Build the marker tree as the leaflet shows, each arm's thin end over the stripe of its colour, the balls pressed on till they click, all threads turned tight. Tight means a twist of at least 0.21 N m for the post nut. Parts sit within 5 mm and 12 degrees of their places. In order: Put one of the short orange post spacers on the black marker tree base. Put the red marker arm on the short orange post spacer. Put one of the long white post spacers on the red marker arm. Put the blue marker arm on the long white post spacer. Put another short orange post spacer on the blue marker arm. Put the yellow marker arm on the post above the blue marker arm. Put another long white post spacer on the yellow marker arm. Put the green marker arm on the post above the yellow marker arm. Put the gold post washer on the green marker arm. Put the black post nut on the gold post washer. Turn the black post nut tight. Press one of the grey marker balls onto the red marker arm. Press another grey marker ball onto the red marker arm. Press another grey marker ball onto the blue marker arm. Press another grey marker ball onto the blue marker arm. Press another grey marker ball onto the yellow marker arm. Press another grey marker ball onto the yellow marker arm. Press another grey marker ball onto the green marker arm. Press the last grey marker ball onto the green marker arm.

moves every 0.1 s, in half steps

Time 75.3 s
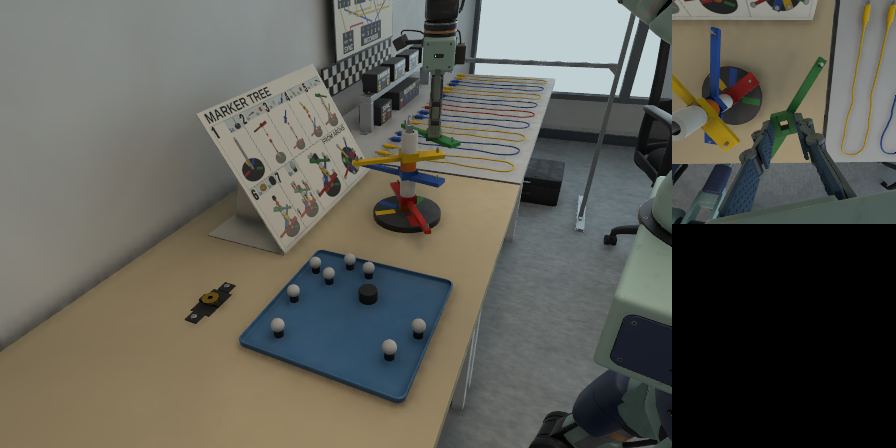C531 R547579484500600501526499597031e547477404

R485410449496564499500
R481416448496564499500
R478422450498566500500
R474432453498564500500e479472444
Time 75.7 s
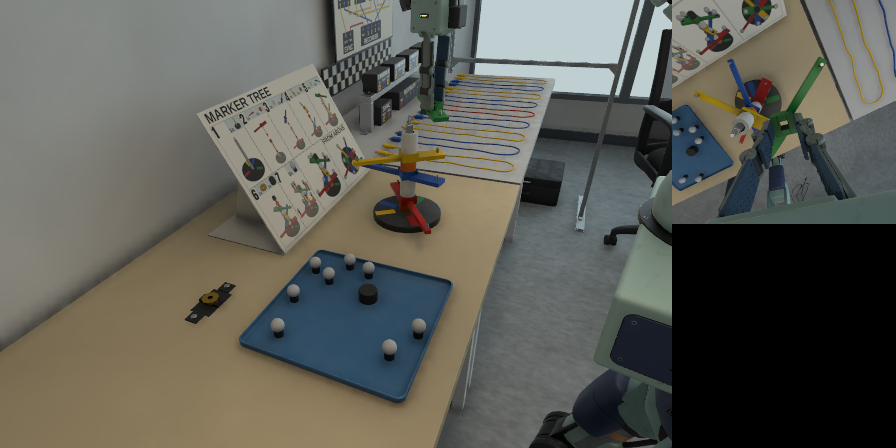C531 R543561473500600500569500573031e544465390

R469438454498562500500
R465450455498562500500
R461460459498560500500
R461478465500552500500
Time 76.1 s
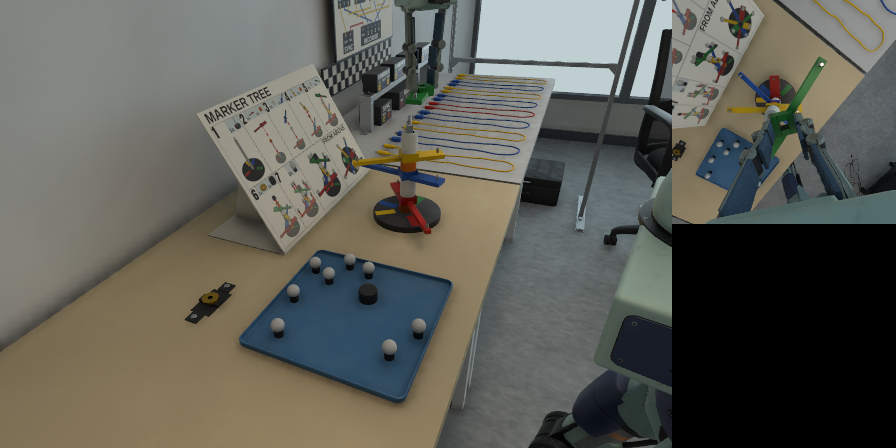C531 R535551463500600499594500535031e540461379

R466492472500542500500
R475512479500532500500
R484530487500522500500
R491532494
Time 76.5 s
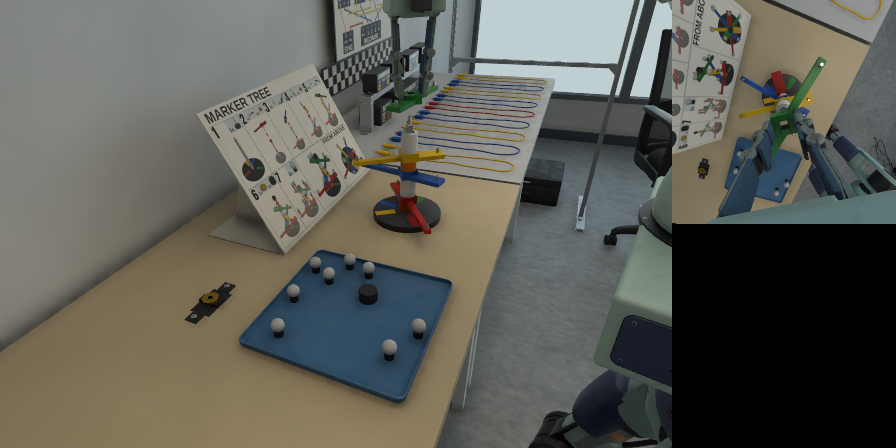C531 R531554459500600500599500514031e536462374

R498524498e487512502
R502512500e491508503
R500504500500500500500
hold
hold
